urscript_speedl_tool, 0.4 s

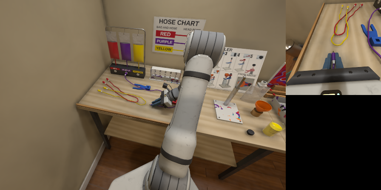R 72 628 556, -76 65 10, 12 -1 99, 12. Base. Camera 649, 0 70 71, 100 0 0

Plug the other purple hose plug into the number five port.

speedl(in_tool([0.005, 0.019, -0.145, 0.00, 0.00, 0.00]), a=5)
rq_move(255)
set_base([0.000, 0.000, 0.000])
